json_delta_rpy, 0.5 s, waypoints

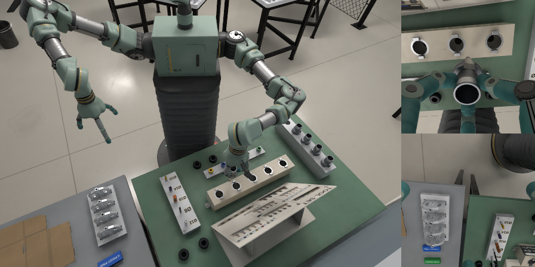R 398 -336 318, 0 0 -100, 0 100 0, 142, tips 0 -82 147, 71 41 147, -71 41 147. L 548 177 217, -1 0 -100, 77 -64 -1, 25, tips 0 20 146, 19 -11 146, -17 -10 146. Base. Camera 980 32 1044, -59 2 -80, 3 100 1

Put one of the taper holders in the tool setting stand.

{"right": {"position": {"x": -0.2, "y": -1.1, "z": -0.2}, "rotation": {"roll": 0.0, "pitch": -0.1, "yaw": 0.0}}, "left": {"position": {"x": 45.4, "y": -47.4, "z": -4.8}, "rotation": {"roll": 0.0, "pitch": -0.7, "yaw": 13.8}, "grip": 0.07, "thumb": {"thumb_x": 0.0, "thumb_y": -18.9, "thumb_z": -9.9}, "index": {"index_x": -26.1, "index_y": 15.7, "index_z": -16.9}, "middle": {"middle_x": 24.5, "middle_y": 13.8, "middle_z": -15.7}}, "base": {"forward": -0.1, "left": 0.1, "turn_left": 0.0}}
